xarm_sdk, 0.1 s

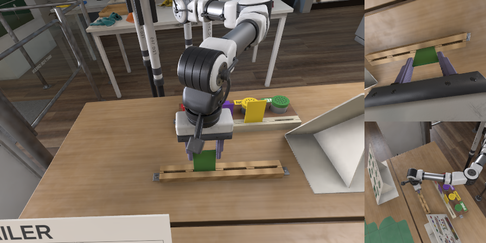R 827 -230 97, -1 0 -100, -38 -92 0, 55. Base. Camera 1087 -356 478, -70 22 -68, 38 92 -9
arm.set_servo_cartesian([827.4, -229.7, 96.5, 179.8, 0.3, -22.4])
arm.set_gripper_position(427)
base.move(0.0, 0.0, 0.0)

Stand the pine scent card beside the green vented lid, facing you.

arm.set_servo_cartesian([827.3, -229.8, 98.5, 179.8, 0.3, -22.4])
arm.set_gripper_position(308)
